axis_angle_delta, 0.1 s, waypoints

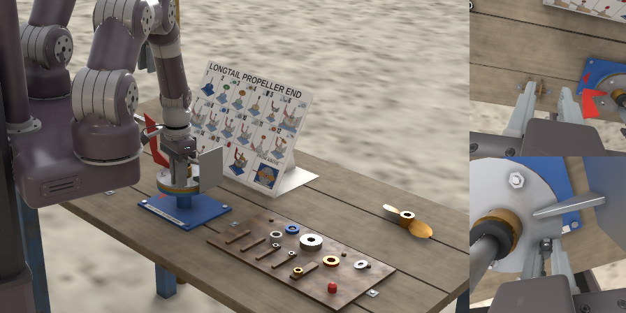R 341 104 104, 0 0 -100, 8 -100 0, 14. L 401 414 307, 0 0 -100, 26 -96 0, 30. Base. Camera -368 -1420 945, 45 79 -42, 87 -50 0

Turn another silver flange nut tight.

right position: 0.0 0.0 0.0; rotation: 0.67 -0.17 -0.73 0.3; gripper: 0.0
left position: 0.0 -0.1 0.0; rotation: 0.57 -0.82 0.01 0.4
base: 0.0 -0.1 0.0
